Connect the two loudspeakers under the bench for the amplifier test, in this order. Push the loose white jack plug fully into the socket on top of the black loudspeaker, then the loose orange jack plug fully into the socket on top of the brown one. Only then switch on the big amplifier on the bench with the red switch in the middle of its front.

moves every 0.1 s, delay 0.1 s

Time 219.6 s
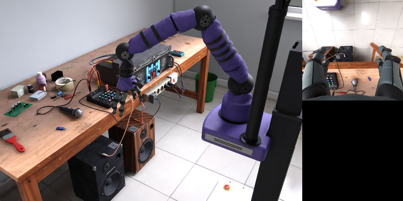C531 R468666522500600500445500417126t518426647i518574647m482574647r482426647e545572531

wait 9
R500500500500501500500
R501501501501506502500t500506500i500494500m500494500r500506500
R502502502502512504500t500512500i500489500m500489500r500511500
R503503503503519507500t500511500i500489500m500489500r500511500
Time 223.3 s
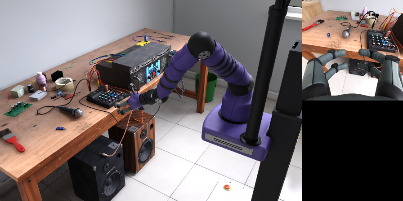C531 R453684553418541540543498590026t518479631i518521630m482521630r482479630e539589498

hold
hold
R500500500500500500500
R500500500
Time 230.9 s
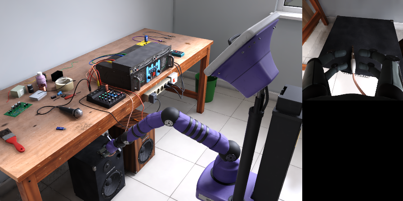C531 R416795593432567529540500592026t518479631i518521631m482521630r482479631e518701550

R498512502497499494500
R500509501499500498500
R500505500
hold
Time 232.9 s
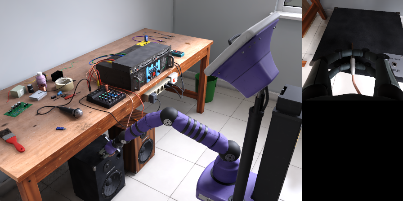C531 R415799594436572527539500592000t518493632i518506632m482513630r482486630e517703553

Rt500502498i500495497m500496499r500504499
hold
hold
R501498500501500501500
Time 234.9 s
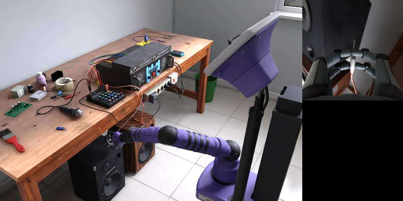C531 R426786609433554550435424495000t518492630i518505630m482512630r482487631e513712520

R510500512534477474500e493528481
R509501509532476475500e494530482
R508501508529477477500e495531484
R505501506525481480500e495530488
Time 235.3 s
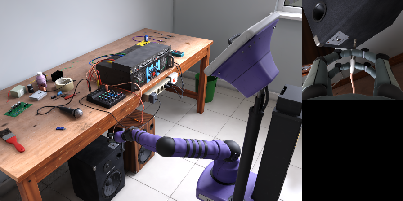C531 R430786614435555553426468442000t518492630i518505630m482512630r482487631e511724513

R503500503520484484500t500501500
R502500502514488489500
R502500502509492493500
R501500501505496496500t500501499
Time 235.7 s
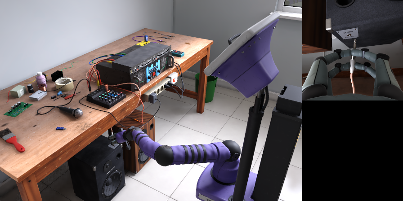C531 R431786615435555553435497424000t518492631i518505630m482512630r482487631e509732510

R501499501503498498500
hold
R500500500
hold
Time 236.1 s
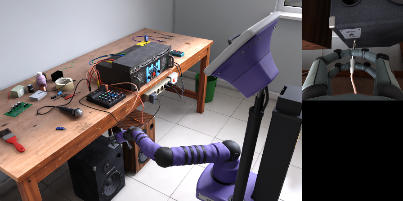C531 R431786615435555553437500423000t518491630i518505630m482512630r482487631e509733510

R500500500
hold
hold
hold
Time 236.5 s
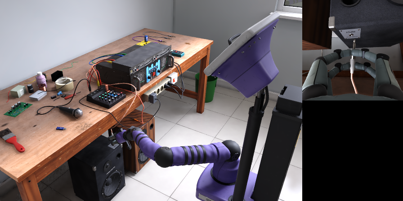C531 R431786615435555553437500423000t518491630i518505630m482512630r482487631e509733510

hold
hold
hold
Rt500502499
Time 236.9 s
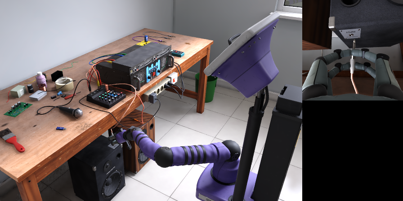C531 R431786615435555553437500423000t518491630i518505630m482512630r482487631e509733510

hold
hold
R499503505498501502500
R497507510496502503500
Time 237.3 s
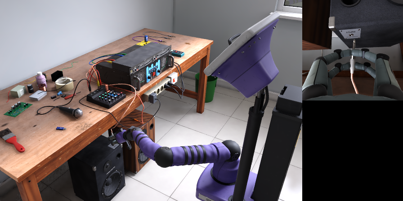C531 R431787616435554553436498423000t518492630i518505630m482512630r482487631e509733511

R496508512497501503500
R496506510498500502500
R498505506498500501500
R499502503
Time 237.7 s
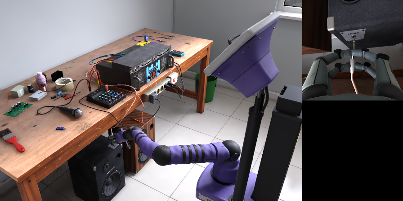C531 R429790620434554551435493424000t518492630i518505630m482512630r482487631e507735516

hold
hold
hold
R500502500
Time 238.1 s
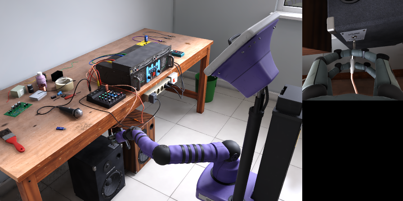C531 R429790620434554551435493424000t518492630i518505630m482512630r482487631e507735516

R500504500e499508499
R500504499
R500503498t500501499
R500502498
